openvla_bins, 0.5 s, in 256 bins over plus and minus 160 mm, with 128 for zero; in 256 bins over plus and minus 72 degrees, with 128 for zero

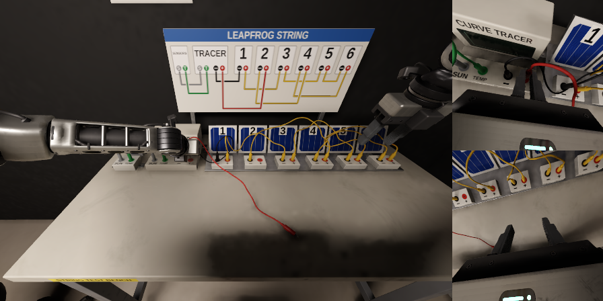R 389 -28 405, 0 62 79, 100 0 0, 59. L -142 5 592, 0 14 99, 100 0 0, 11. Base. Head 0 37. Camera 438, 0 -80 -60

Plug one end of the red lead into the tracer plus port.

128 128 128 128 128 128 136 128 138 135 129 128 128 0 128 128 128 128 128
